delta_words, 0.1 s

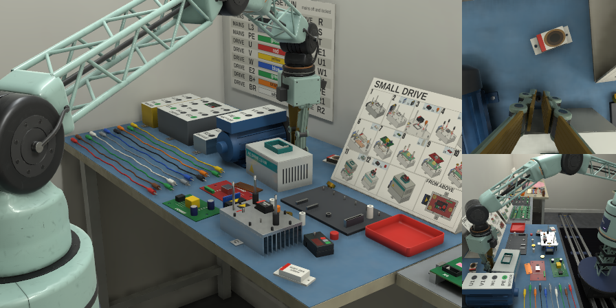R 173 695 1889, 0 100 0, 32 0 -95, 13. Base. Camera 734, -1 34 94, 100 3 0

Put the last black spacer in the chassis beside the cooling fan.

R up 30 close 6
